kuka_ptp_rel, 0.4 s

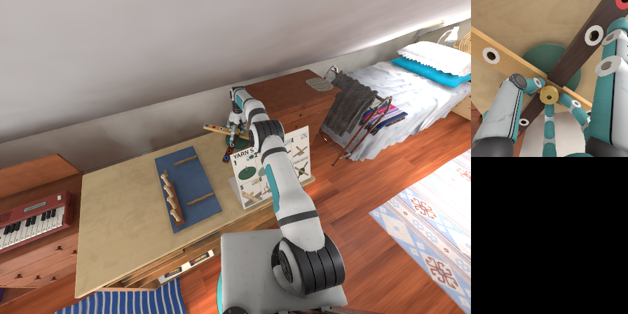R joints -8 72 36 0 72 -40, 799 105 88, 0 0 -100, 67 74 0, 37, tips 0 -27 147, 112 -37 130, 16 22 146, -16 21 147, -107 -35 134. Torso joints 689. Base. Camera 19 182 828, 61 -5 -79, -8 -100 0

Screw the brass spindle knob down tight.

PTP_REL {A1 -0.02, A2 0.51, A3 -0.96, A4 -0.07, A5 0.59, A6 2.52}
GRIP(26.6)
SET_thumb({thumb_x 0.0, thumb_y 5.5, thumb_z 0.8})
SET_middle({middle_x -3.0, middle_y -3.7, middle_z 0.0})
SET_ring({ring_x 3.0, ring_y -4.3, ring_z -0.2})
SET_little({little_x -1.8, little_y 0.4, little_z -0.9})
